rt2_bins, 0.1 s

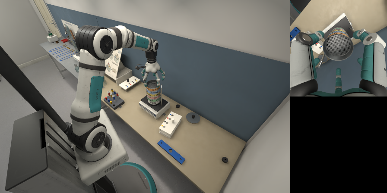R 554 264 1101, 0 0 -100, 98 21 0, 124, tips 0 -70 147, 66 -22 147, 41 57 147, -41 56 147, -66 -22 147. Base. Camera 139 -397 1696, 33 64 -69, 85 -53 -9

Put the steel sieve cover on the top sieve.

0 123 127 128 128 128 128 67 128 132 128 125 129 128 126 126 128 130 126 128 130 129 128 128 128 128
